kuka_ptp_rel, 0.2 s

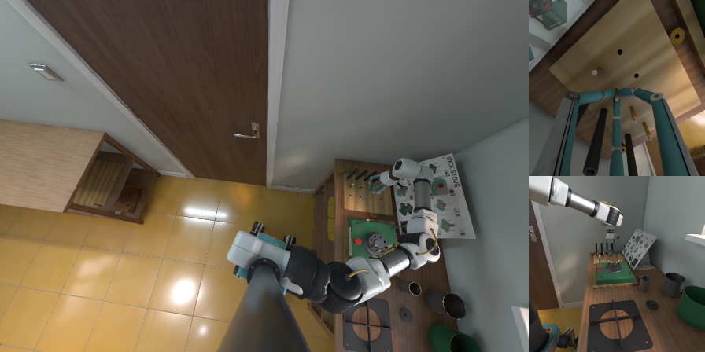R joints 60 51 -62 56 -108 82 54, 608 -442 50, 0 0 -100, -61 80 0, 6, tips 0 -10 200, 8 5 200, -9 4 201. Torso joints 437. Base. Camera 34 11 1137, 34 15 -93, 39 -92 -1

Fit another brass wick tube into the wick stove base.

PTP_REL {A1 0.04, A2 0.07, A3 0.01, A4 0.10, A5 0.02, A6 0.07, A7 0.03}
GRIP(0.0)
SET_thumb({thumb_x 0.0, thumb_y 5.8, thumb_z -3.4})
SET_index({index_x -5.6, index_y -3.3, index_z -3.0})
SET_middle({middle_x 8.2, middle_y -4.3, middle_z -4.3})
